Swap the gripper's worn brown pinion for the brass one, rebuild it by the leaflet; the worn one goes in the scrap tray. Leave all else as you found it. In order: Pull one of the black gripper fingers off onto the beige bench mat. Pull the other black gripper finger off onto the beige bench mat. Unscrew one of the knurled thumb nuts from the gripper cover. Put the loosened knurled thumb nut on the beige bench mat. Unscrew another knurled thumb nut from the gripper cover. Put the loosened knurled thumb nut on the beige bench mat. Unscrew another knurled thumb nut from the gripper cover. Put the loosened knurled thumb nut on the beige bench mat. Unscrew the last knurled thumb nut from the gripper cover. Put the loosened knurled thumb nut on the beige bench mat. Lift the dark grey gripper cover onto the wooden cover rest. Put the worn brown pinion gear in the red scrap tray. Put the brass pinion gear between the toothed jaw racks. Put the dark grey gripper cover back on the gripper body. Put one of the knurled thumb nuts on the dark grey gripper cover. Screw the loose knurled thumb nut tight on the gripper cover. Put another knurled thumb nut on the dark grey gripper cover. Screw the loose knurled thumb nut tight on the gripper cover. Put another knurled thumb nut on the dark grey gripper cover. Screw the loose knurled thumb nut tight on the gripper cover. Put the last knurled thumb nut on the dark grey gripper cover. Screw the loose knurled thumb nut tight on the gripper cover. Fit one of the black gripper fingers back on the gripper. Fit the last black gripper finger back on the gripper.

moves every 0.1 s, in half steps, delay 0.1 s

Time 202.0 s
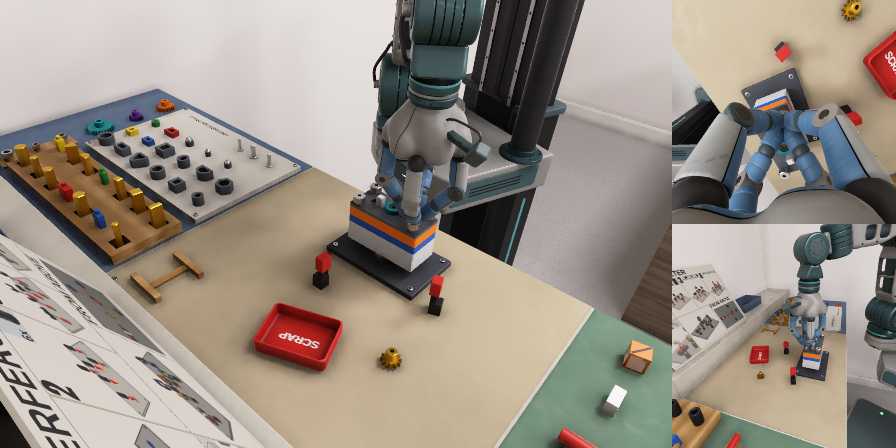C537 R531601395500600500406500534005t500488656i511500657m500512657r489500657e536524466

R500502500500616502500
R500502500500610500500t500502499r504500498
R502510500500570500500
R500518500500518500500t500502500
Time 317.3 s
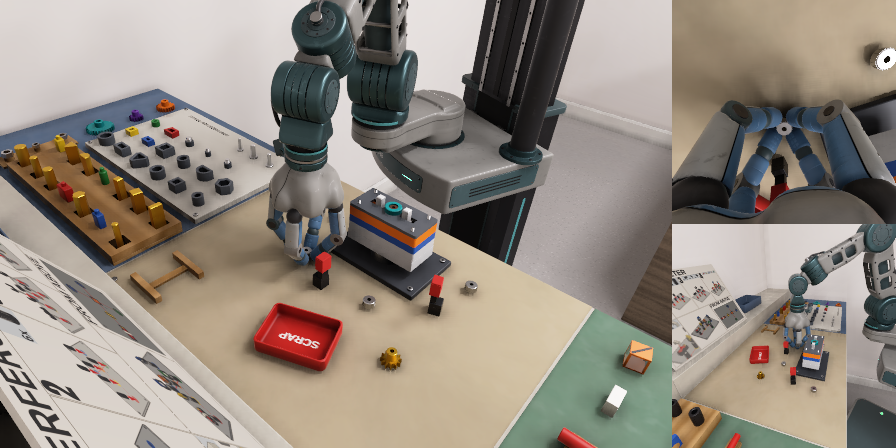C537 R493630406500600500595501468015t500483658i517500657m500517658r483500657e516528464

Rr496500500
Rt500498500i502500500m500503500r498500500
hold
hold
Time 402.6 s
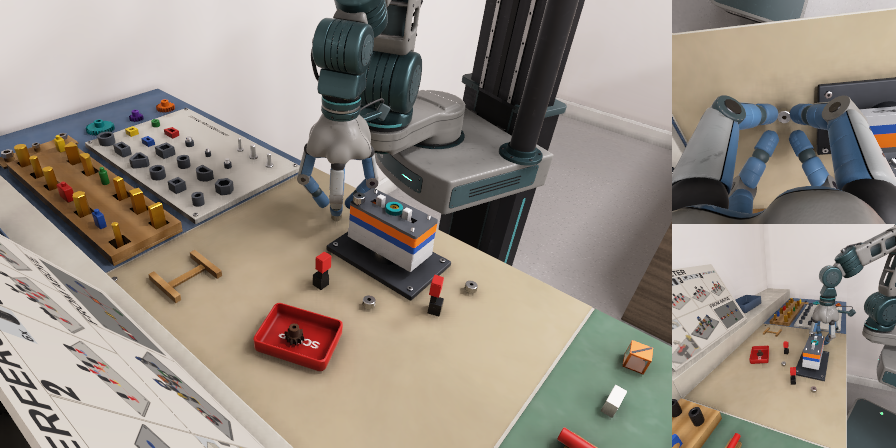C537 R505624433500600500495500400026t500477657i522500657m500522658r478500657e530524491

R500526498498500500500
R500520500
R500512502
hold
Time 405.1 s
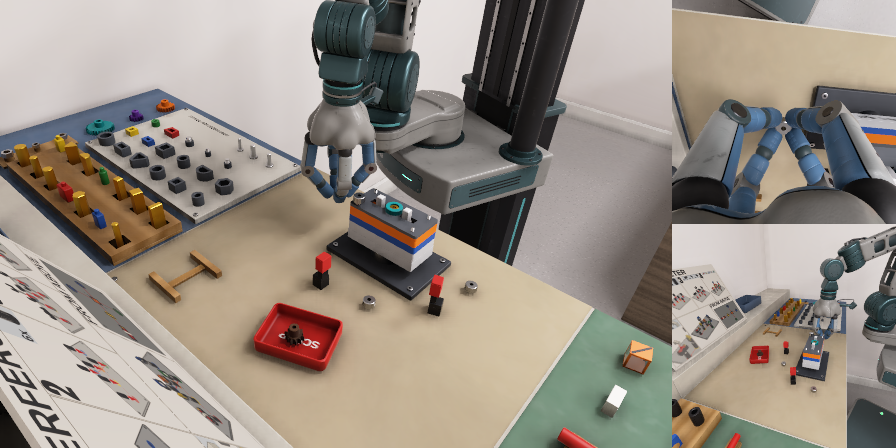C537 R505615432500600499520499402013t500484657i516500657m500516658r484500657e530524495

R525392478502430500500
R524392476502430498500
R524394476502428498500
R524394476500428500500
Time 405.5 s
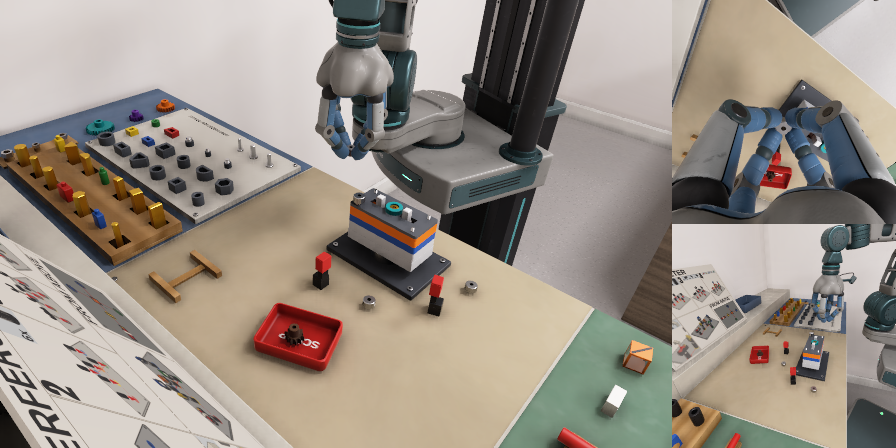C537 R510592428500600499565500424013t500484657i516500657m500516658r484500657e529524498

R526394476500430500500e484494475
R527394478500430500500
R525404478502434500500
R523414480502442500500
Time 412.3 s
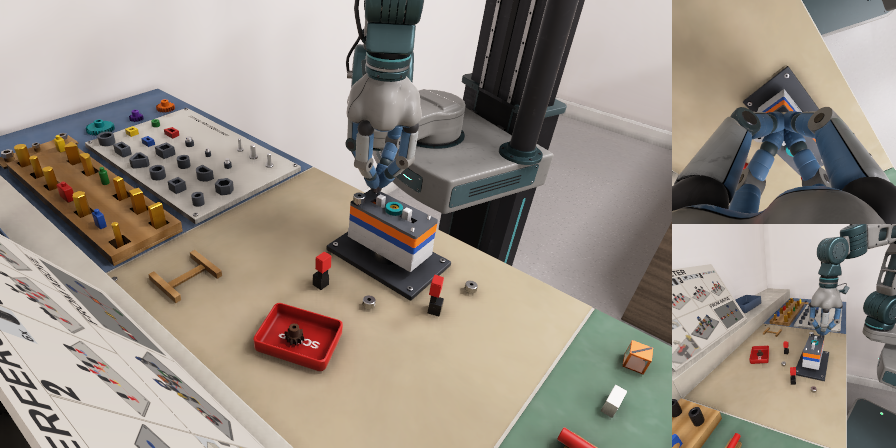C537 R520603419500600499575500434000t500492658i509500658m500508658r491500658e526523490

R500512500502624500500
R500512500500624500500
R500512500500624500500
R500512498502624500500
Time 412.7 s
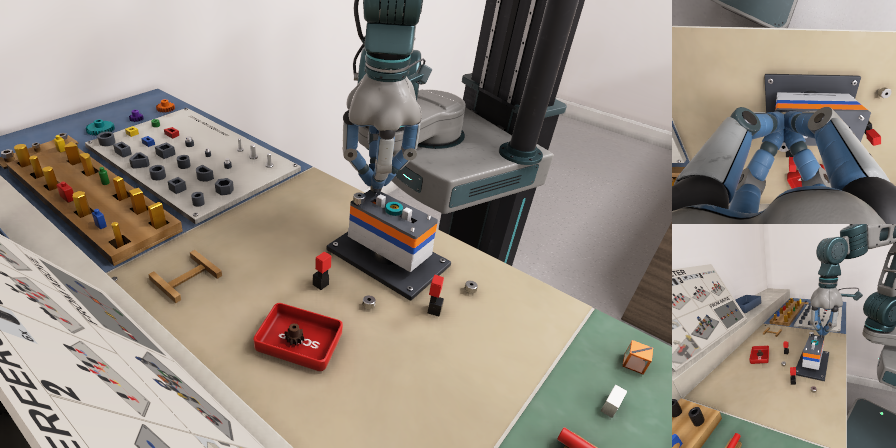C537 R520603419500600499495499400000t500492658i509500658m500508658r491500658e530523490

R500512498502624498500
R500512498500624500500
R500512498500622500500
R500512498500622500500
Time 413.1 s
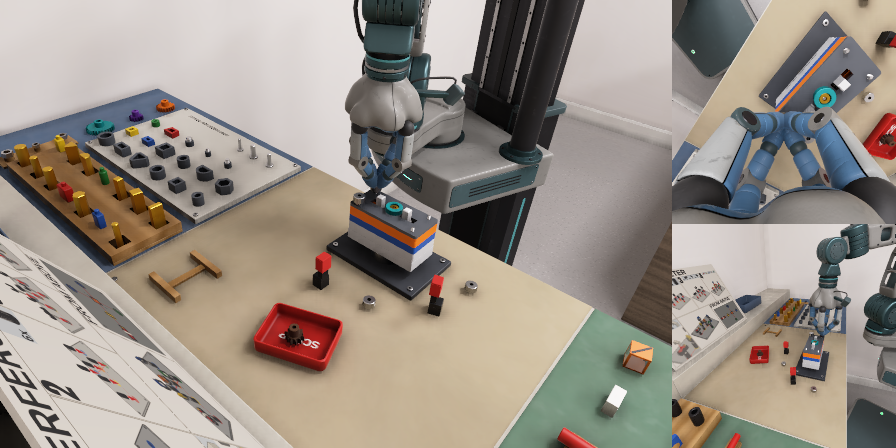C537 R520603420500600500419500441000t500492658i509500658m500508658r491500658e535524489

R500512498500624500500
R500512498500624500500
R500512498500624500500
R500512498500624500500
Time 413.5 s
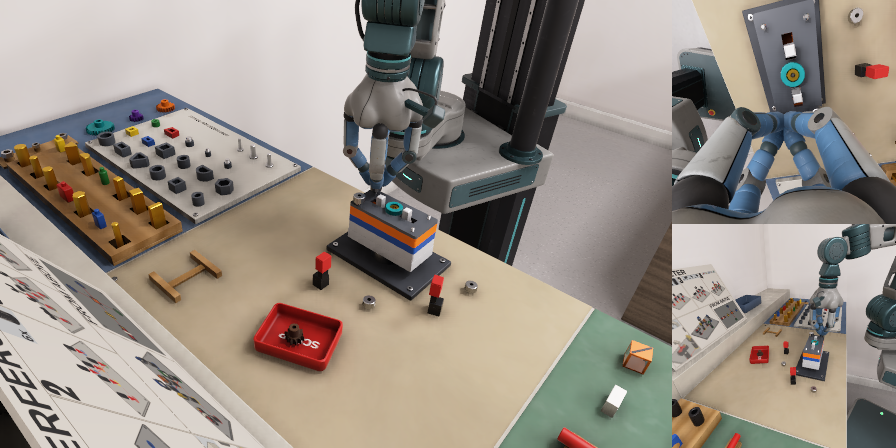C537 R520603420500600500403500526000t500492658i509500658m500508658r491500658e541524487

R500512498500624500500
R500512498500624500500
R500512498500624500500
R500512498500616500500
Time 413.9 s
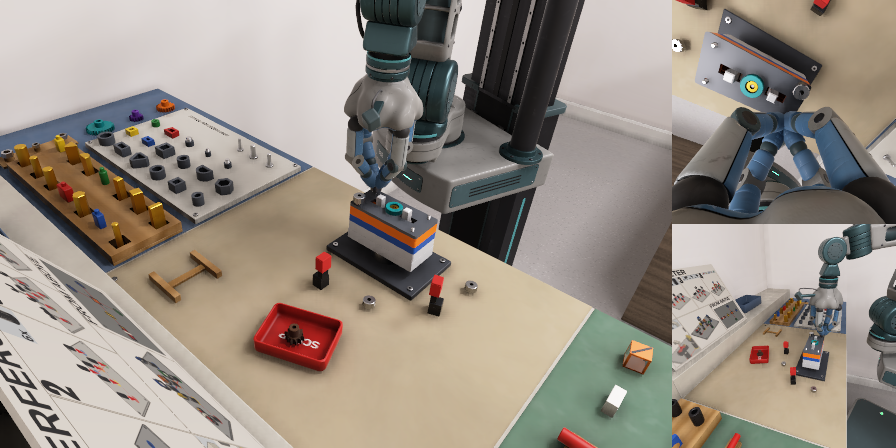C537 R520603419500600500450500587000t500492658i509500658m500508658r491500658e547524485

R500512498500574500500
R500512500500530500500
hold
hold
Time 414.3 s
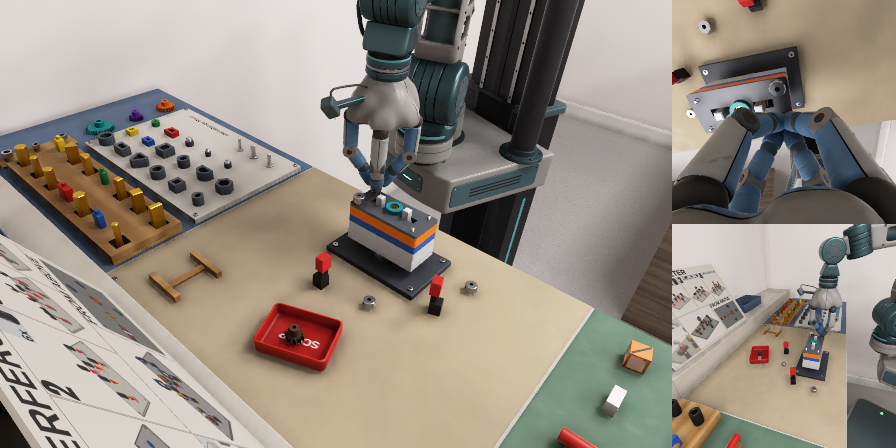C537 R520603419500600500514500599000t500492658i509500658m500508658r491500658e552524483

R500494500502450500500
R500482500502400500500
R498480500500378498500e465502518
R500490502500378498500e463500517
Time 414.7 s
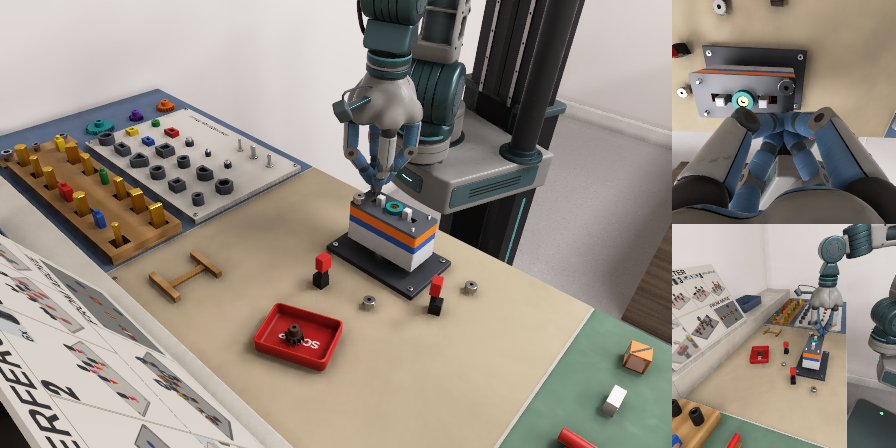C537 R520601419500600500480499598000t500492658i509500658m500508658r491500658e549524484

R498500498500378500500
R500502500500378500500
R500502500500378498500
R498502500500378498500
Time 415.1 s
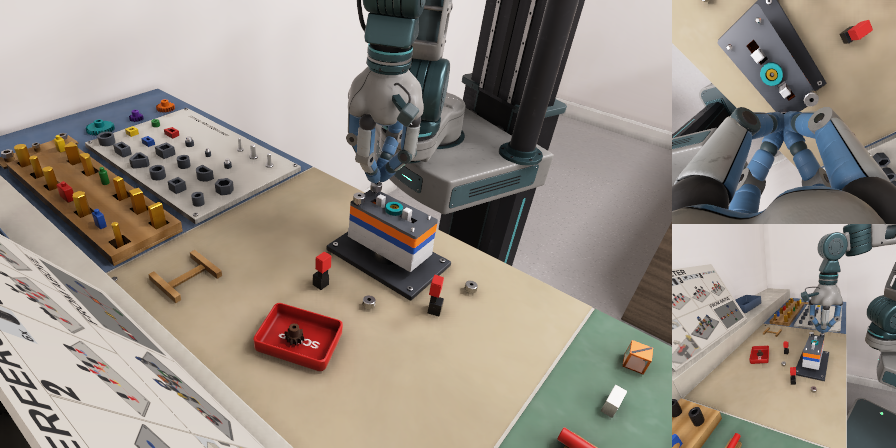C537 R520600419499600500411499546000t500492658i509500658m500508658r491500658e542524487

R498502500500378498500t500531477m500457461
R500500500500378500500t500526482i462500469m500462469r538500469
R500500500500378500500t500520486i469500477m500470477r531500477
R500500500500378500500t500515491i478500485m500478485r523500485
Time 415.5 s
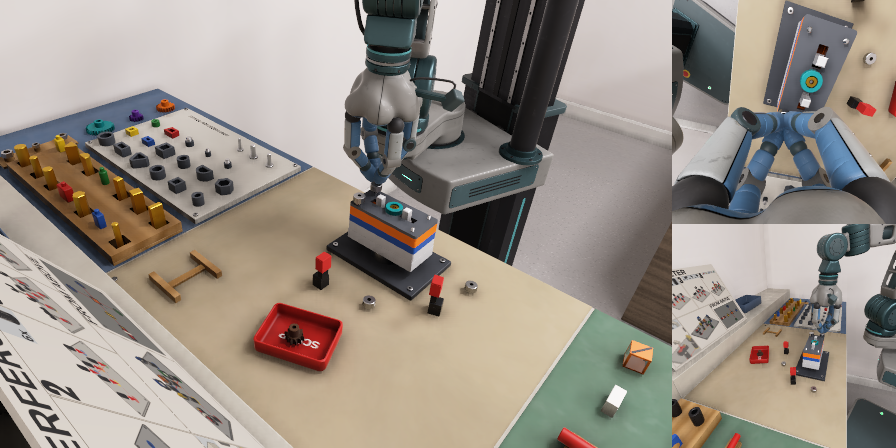C537 R520600419500600500409500459000t500492658i509500658m500508658r491500658e536524489

R500502500500378498500t500509494i487500491m500487491r514500491
R500502500500378498500t500503498i495500497m500495497r505500497
R500502500500378500500t500503498i495500497m500495497
R500500500500378500500t500503498i495500497m500495497r505500497
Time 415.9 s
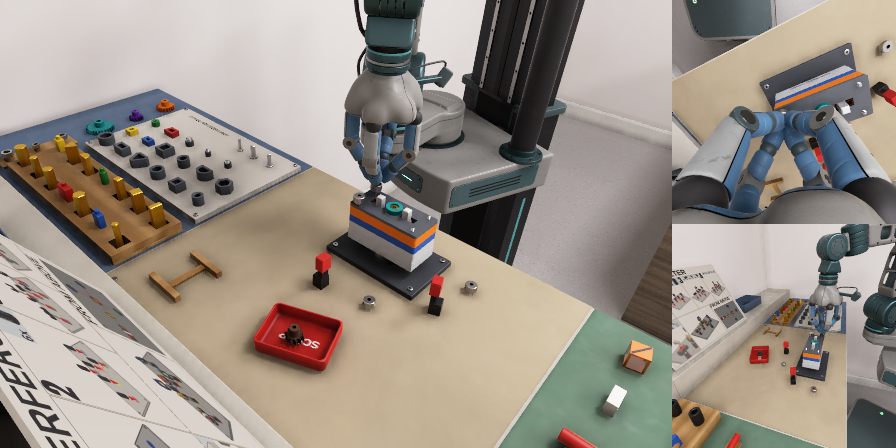C537 R520601419500600500465500407000t500491658i511500658m500510658r490500658e531524490

R500500500500378500500
R500500502500378500500
R500502502500378500500
R500502500500378500500
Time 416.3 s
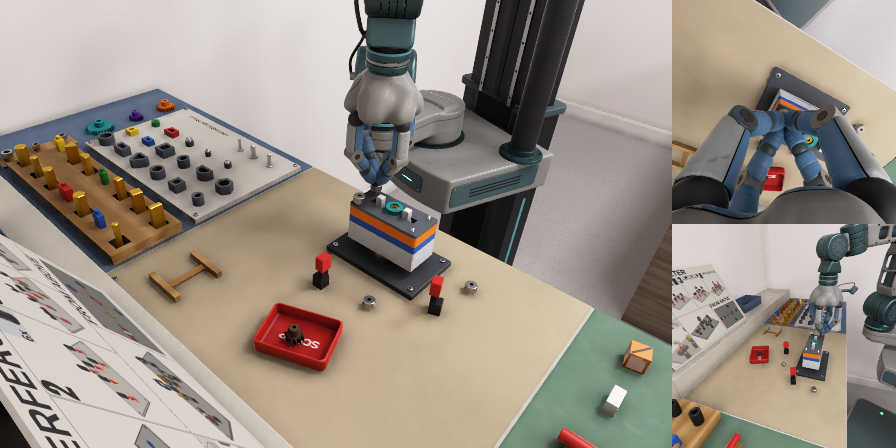C537 R520601419500600500560500420002t500490658i512500658m500511658r489500658e527523490

R500502500500378500500
R500500500500378500500
R498500500500378500500
R498502500500378500500t500503498i495500497
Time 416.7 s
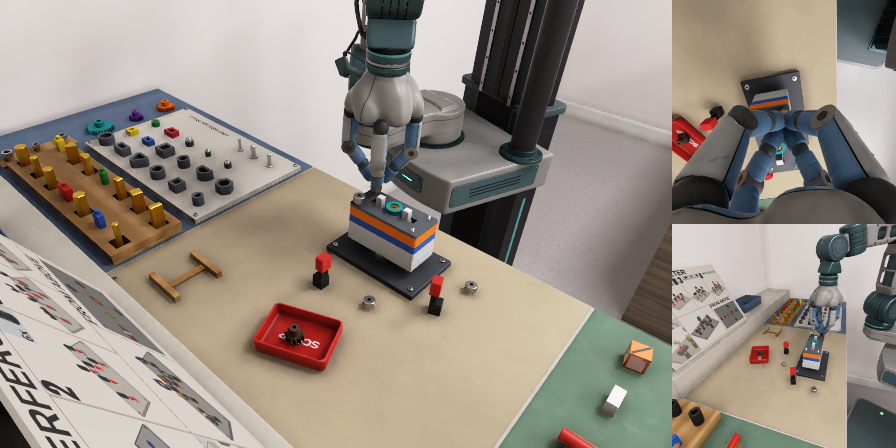C537 R520601419500600500600500497002t500490658i512500658m500511658r489500658e524523490

R500500500500378500500
R500502500500386500500
R500512500500428500500m500495497
R500518500498480500500r505500497
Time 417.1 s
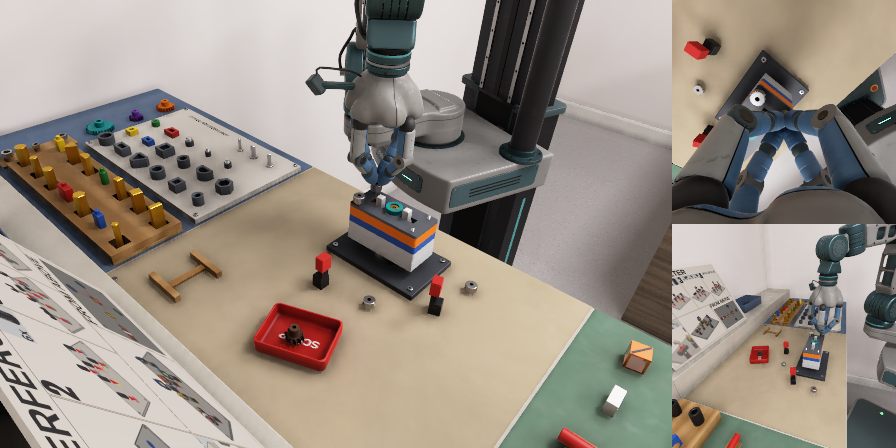C537 R520601419500600501566500575002t500489657i512500658m500511658r489500658e522523490

R500514500498544500500t500501500i499500500m500499499r501500499
R500508502500596500500t500501500m500499500
R500506500500620500500i498500500r503500500
R500506500500624500500t500503500i501500500
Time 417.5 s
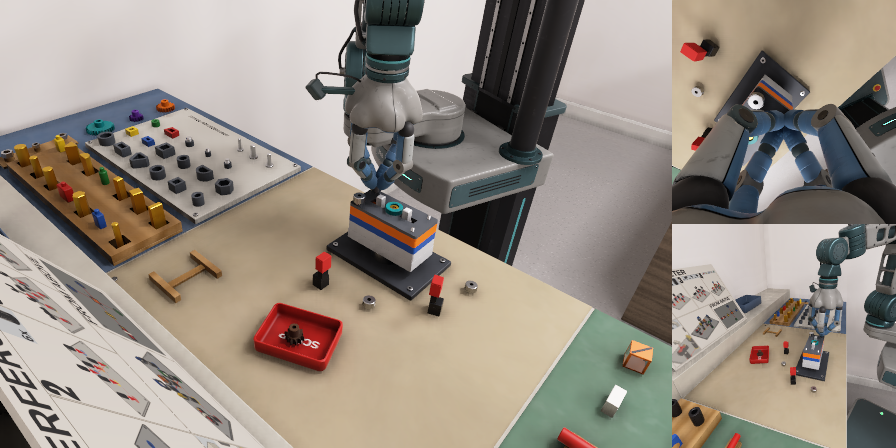C537 R520603420500600500581500559002t500489658i513500658m500510657r488500658e522523490

R500506500500624500500m500498500r505500499
R500508498500626500500t500505497i491500495m500493496r509500495
R500508498500626500500t500506496i488500494m500491495r511500493
R500508498502624498500t500507496i487500494m500490495r512500493
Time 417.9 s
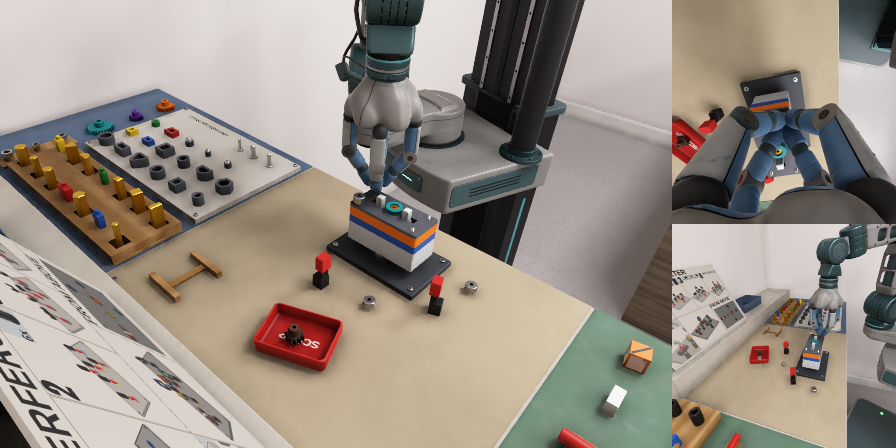C537 R520603420500600499599500485001t500490658i514500658m500510658r488500659e524523490

R500506500502624498500t500508496i487500493m500489494r513500493
R500506500500626500500i485500493m500488494r515500493
R500506500500626500500t500509495i484500492m500487493r516500491
R500506500500624500500t500510495i483500491m500485492r518500491
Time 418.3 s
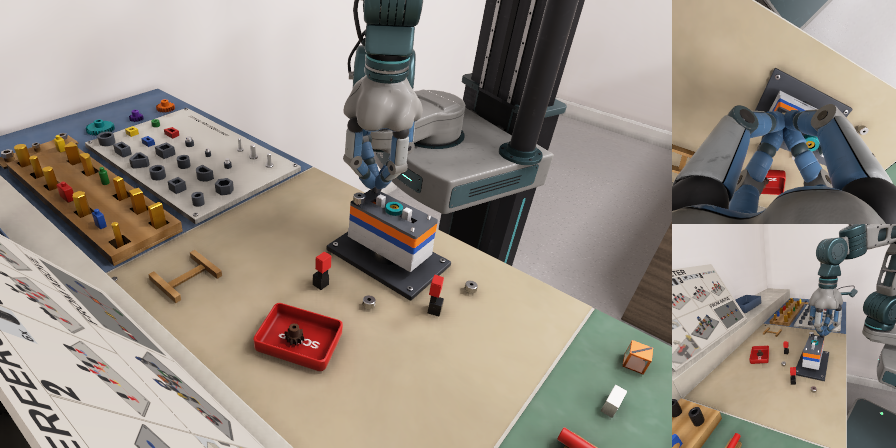C537 R520603419500600500540500408000t500490657i511500658m500509657r489500658e527523490

R500506500502624500500t500511494i482500490m500484491r519500489
R500506500502624500500t500512494i481500489m500483490r520500489
R500506500500626500500t500512493i480500488m500482489r521500487
R500508500500626500500t500513493i479500488m500481489r522500487
